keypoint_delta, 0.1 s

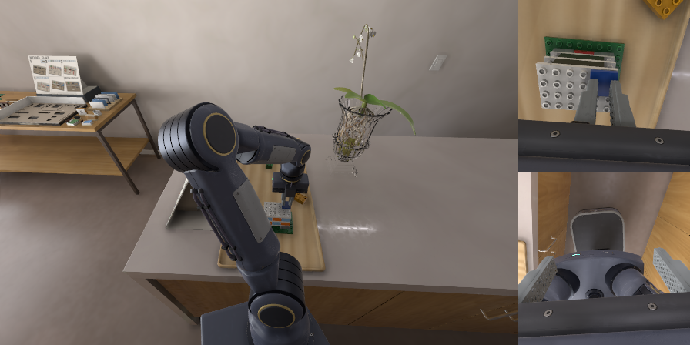R 405 237 -63, 0 100 0, 24 0 -97, 110. L 99 565 435, 0 100 -1, 100 0 -6, 13. Base. Head 76 44. Camera 681, 0 70 72, 100 0 0

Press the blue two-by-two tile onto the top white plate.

R500500500500500500500500500 L499503500 B500500500
